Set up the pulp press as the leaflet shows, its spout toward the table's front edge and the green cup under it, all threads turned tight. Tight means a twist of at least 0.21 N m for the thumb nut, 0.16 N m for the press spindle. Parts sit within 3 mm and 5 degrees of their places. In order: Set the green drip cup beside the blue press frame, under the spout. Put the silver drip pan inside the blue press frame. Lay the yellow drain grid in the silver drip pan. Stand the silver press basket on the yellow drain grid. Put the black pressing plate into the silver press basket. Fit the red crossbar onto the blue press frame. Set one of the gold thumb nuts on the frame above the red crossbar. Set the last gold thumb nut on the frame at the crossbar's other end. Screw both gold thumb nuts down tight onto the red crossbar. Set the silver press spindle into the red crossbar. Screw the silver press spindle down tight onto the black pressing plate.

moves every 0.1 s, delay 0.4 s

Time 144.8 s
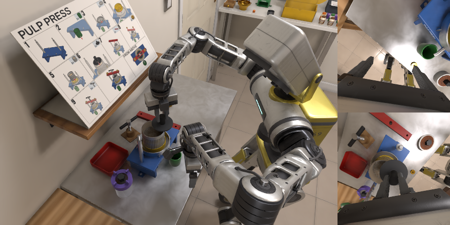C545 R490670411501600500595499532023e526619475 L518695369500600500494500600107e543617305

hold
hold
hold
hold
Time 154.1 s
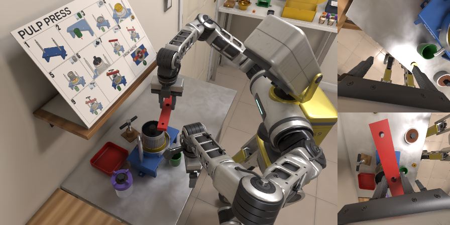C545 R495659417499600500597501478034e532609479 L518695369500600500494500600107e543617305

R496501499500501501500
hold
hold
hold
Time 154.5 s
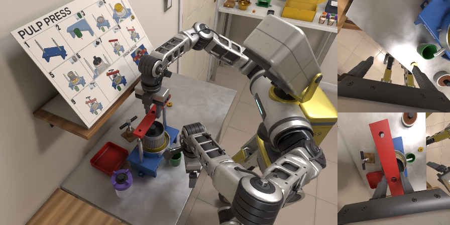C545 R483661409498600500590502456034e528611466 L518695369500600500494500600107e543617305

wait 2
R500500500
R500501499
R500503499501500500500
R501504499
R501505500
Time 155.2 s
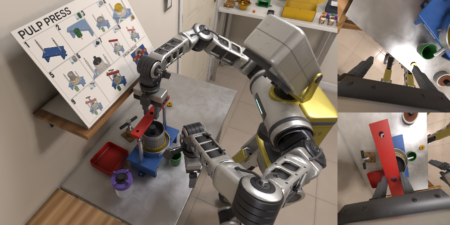C545 R482661409497600500589502455034e528612465 L518695369500600500494500600107e543617305

R500505500
R499505500
R500504500
R500505500
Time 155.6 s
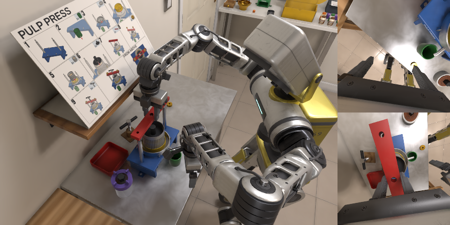C545 R482663408497600501589503455034e528612465 L518695369500600500494500600107e543617305

R500505500
R500504500
R500504500
R500504500
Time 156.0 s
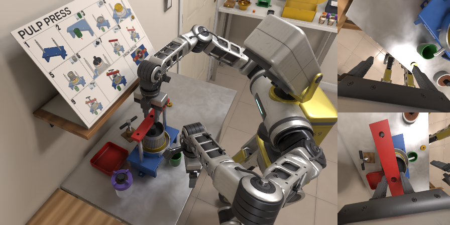C545 R482665408497600501589503455034e527613465 L518695369500600500494500600107e543617305

R500505500
R500505500
R500504500
R500503500
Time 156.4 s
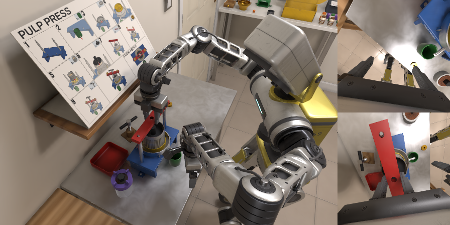C545 R482668408497600501589503455034e527614466 L518695369500600500494500600107e544617305

R500499500
hold
hold
hold
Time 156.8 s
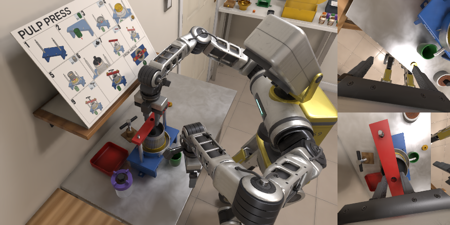C545 R482669408498600501589503455034e526615466 L518695369500600500494500600107e543617305

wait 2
R500499500500500500514
R500500500
L500500500500500500489
R502494500 L501503505
R503483499 L503508512500500500460
R511475506500503500500 L506515521500500500460
R523473517499508500500 L509521530500500500460
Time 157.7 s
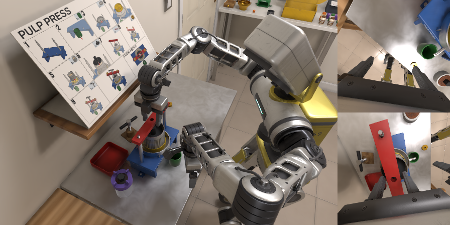C545 R482669408497600501589503455048e527615466 L518695369500600500494500600107e543617305

R530480530499512500500 L510525536500500500460
R534492538499515500500 L510526538500500500479e477506539
R532505542499517500500 L509524534
R529515544498518501503 L507519527
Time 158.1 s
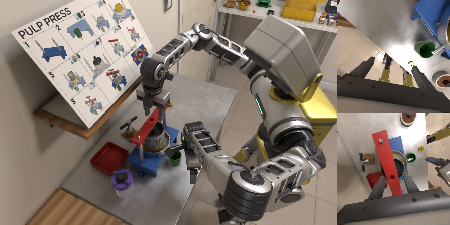C545 R486661410497600501588503452048e528612467 L520700376500600500494500600086e540618310

R523525543498518501500e522507546 L505513519
R517532540499518500500e520510539 L503507511
R511537538500519500500 L501503505
R506540537500519500500
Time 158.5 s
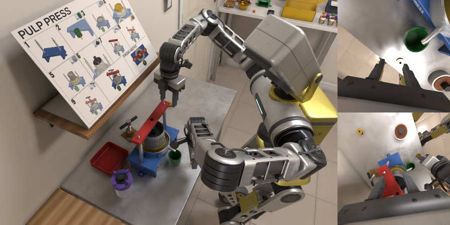C545 R500660427496600499574502433049e536607487 L524710391500600500494500600050e530621326

R502540537499519500500 L500501501
R498539538500519500500
R494538539500520499500
R491536540500521499500
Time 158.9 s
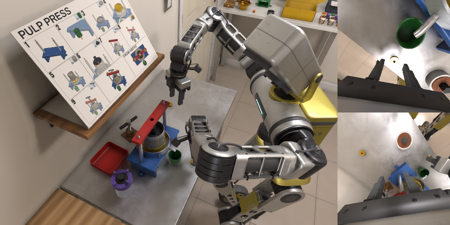C545 R507674445495600499552502415051e545611506 L525713396500600500494500600050e527623332

R490536541501521498500
R491536541501520498500e508524513
R491534538500520498500e509526513
R491531535499519498500e506524509
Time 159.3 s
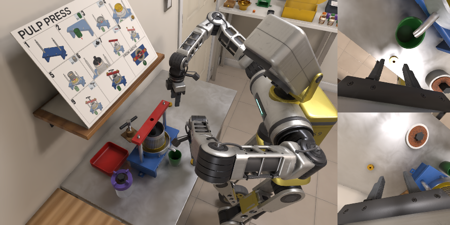C545 R505692462495600499524500403051e551621517 L525714396500600500494500600050e527623333

R492524527500514498500
R495515517500508499500
R498508509500504500500
R499503504500502500500
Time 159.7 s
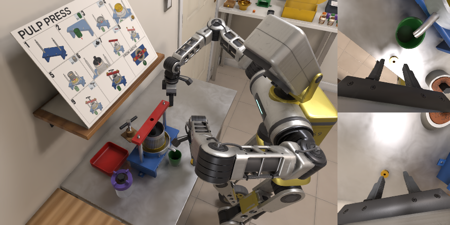C545 R501707479499600500493500400051e555632523 L525714396500600500494500600050e527624333

R499501501500501500500
hold
hold
L500501500
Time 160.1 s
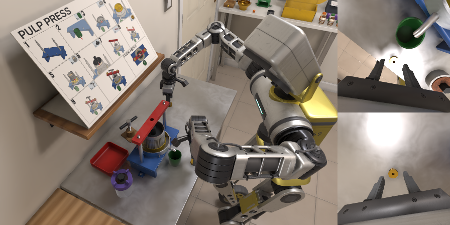C545 R499713486500600500481500402051e556636524 L525714396500600500494500600050e527623333

L501509500
L501517501
L500516501
L500512500
L500507500
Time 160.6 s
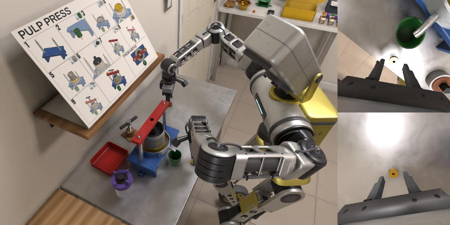C545 R499714486500600500480500402051e556637524 L525714396500600500494500600050e527624333

L500504500
hold
hold
L500500500500499501468
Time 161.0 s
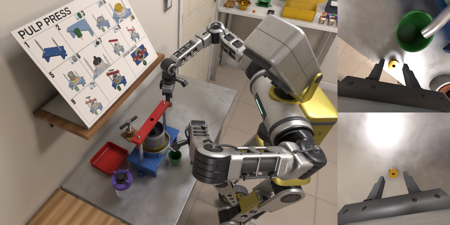C545 R499713486500600500480500402051e556637524 L525721396500600500494500600050e525627334

hold
L500500500500500500500
hold
hold
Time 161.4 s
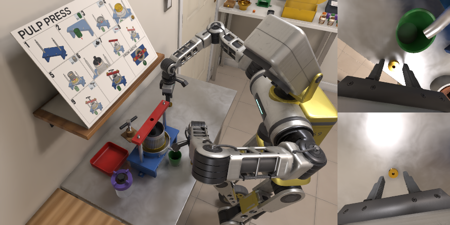C545 R499713486500600500480500402051e556637524 L525721396500600500494500600050e525628334

hold
L500489500
L499477500
L492465498
L483457496e511478487
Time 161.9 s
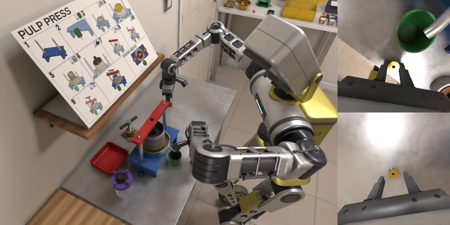C545 R499713486500600500480500402051e556637524 L525721396500600500493500600029e525628335

L475455495e511479488
L471456494e510485489
L469458493e508489492
L468459493e506490495
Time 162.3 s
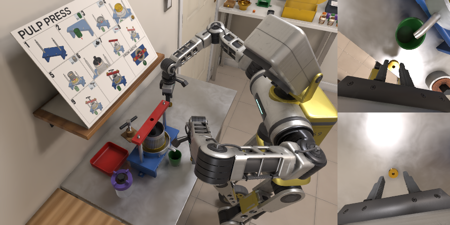C545 R499713486500600500480500402051e556637524 L524712396499600500494500600029e527623332

L467460493e505490499
L466460493
L466461493
L465461493
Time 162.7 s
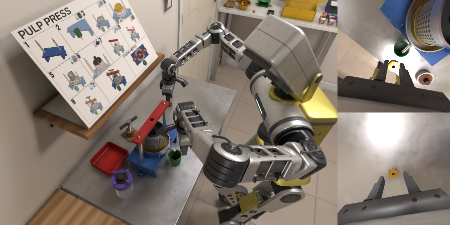C545 R499714486500600500480500402051e556637524 L512692393500600500493500600029e531616327

L464463494
L462467495
L462473496e495498526
L464480497500500501500e494500528
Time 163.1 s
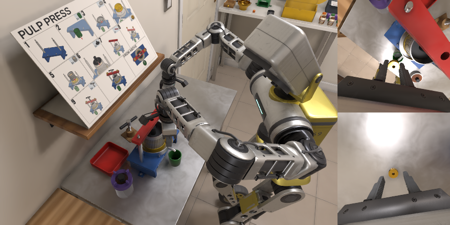C545 R499714486500600500480500402051e556637524 L497674390500600500493500600029e533613327

L474487498
L486494499
L493497499
L497499500
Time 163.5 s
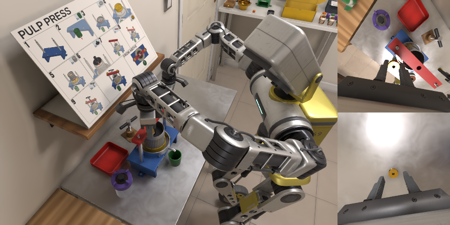C545 R499713486500600500480500402051e556637524 L480660387500600500494500600029e531612336

L499500500
L499500500
hold
hold
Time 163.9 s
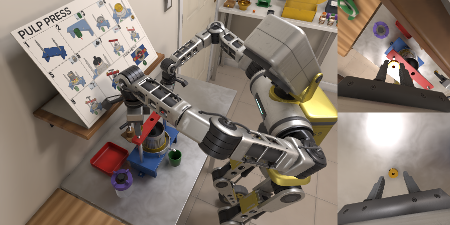C545 R499713486500600500480500402051e556636524 L473656387499600500494500600029e529613343

hold
L500501500
L499502500
L498504499
L499505500500500499500
L500505500
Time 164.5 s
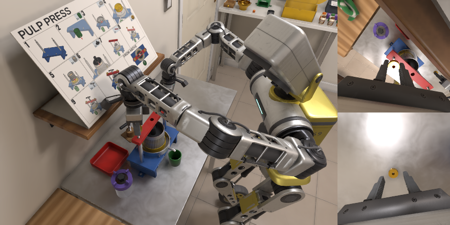C545 R499713486500600500480500402051e556636524 L472656387499600500494500600029e529613343

L500504500
L500504500
L500505500
L500505500
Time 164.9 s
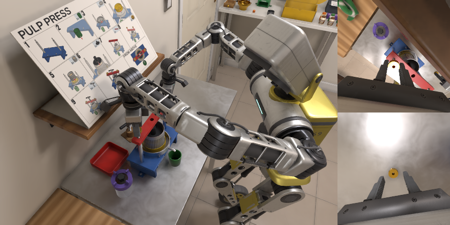C545 R499713486500600500480500402051e556636524 L472658387500600500494500600029e529614343

L500505500
L500505500
L500505500
L500505500
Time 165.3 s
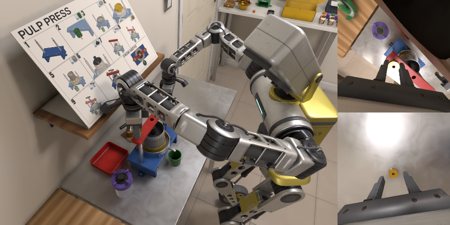C545 R499713486500600500480500402051e556636524 L472660387500600500494500600029e528615343

L500505500
L500505500
L500505500
L500500500
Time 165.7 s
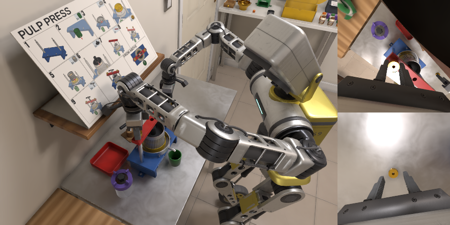C545 R499713486500600500480500402051e556636524 L472662387500600500494500600029e528615342

hold
hold
hold
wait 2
R500509501
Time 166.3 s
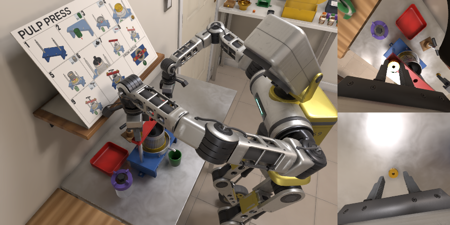C545 R499714486500600500480500402051e556636524 L472664387500600500494500600029e528616342

R500517501
R500517501
R500512500500500501500
R500507500
R500503500
hold
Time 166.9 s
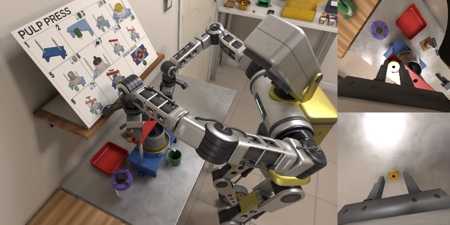C545 R499718487501600500480500402051e555638524 L472664387500600500494500600029e528616342

hold
R501500500500500500467
hold
hold
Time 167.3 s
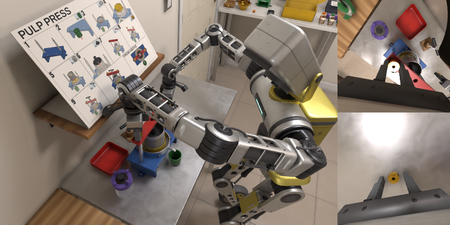C545 R499721487500600500480500402051e555639524 L472664387500600500494500600029e528616342

hold
hold
hold
R500489500
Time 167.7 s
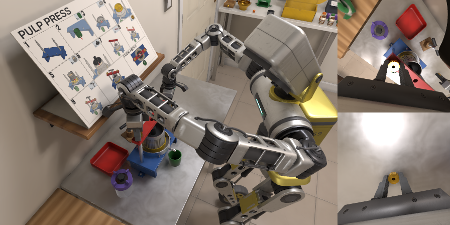C545 R499721487500600500480500402028e555639524 L472664387500600500494500600029e528616342

R500477498500498500500
R504466491500489500500
R508461484500479500500
R511463479500473500500
R512468477500470499500e499487497
R511471476500469499500e496487495
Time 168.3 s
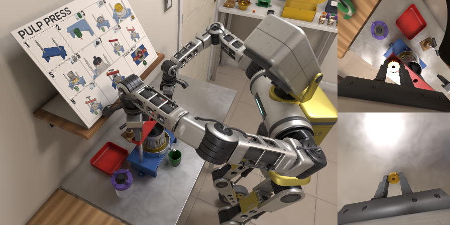C545 R499714486500600500484500401028e556638525 L472664387500600500494500600029e528616342

R511472476500469499500e495487494
R509473476500470500500e494487493
R506474475500470500500
R504474474500469500500
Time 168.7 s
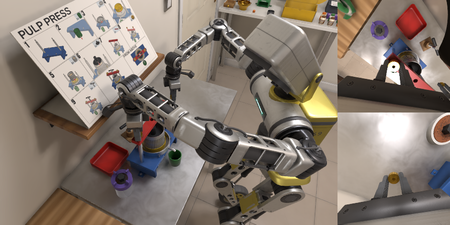C545 R504698477500600500526500403028e558633525 L472664387500600500494500600029e528616342

R502474474500469500500
R500475473499470499500
R498475473499470499500
R496475473500469500500e486485481
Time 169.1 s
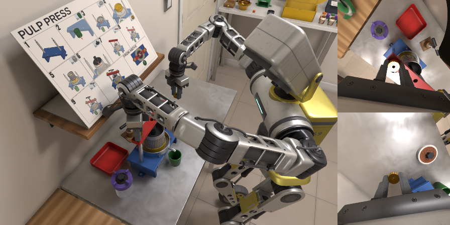C545 R508686466500600500567501426028e555627521 L472664387500600500494500600029e528616342

R494475473500469500500e486485479
R492475474500470500500e485488478
R489476474500470500500e484490477
R486477474500469500500e484491475
